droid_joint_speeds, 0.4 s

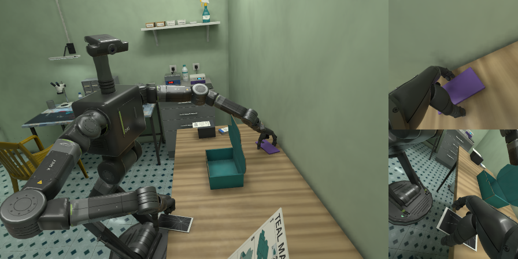R joints 32 76 -53 117 105 -59 -66, 293 -264 872, -3 1 -100, -3 100 1, 83, tips 15 -2 125, 24 96 126, 7 96 125, -10 41 66, -22 39 59. L joints 84 26 -116 41 71 -44 65, 692 356 864, 1 0 -100, -85 -52 -1, 85, tips 15 3 124, 24 -97 126, 6 -96 125, -10 -40 66, -22 -39 60. Torso joints 333. Base. Camera 630 -824 1548, -27 86 -44, 96 26 -8

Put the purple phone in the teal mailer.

[-0.10, 0.06, -0.04, 0.06, -0.08, 0.20, 0.02, 0.13, 0.000, 0.000, 0.000, 0.000, 0.000, 0.000, 0.000, 0.000, 0.000, 0.000, 0.000, 0.000, 0.000, 0.000, 0.000, -0.01, 0.00, 0.00, -0.01, 0.00, 0.00, 0.00, 0.11, 0.000, 0.000, 0.000, 0.000, 0.000, 0.000, 0.000, 0.000, 0.000, 0.000, 0.000, 0.000, 0.000, 0.000, 0.000, 0.000, 0.000, 0.000, 0.000]
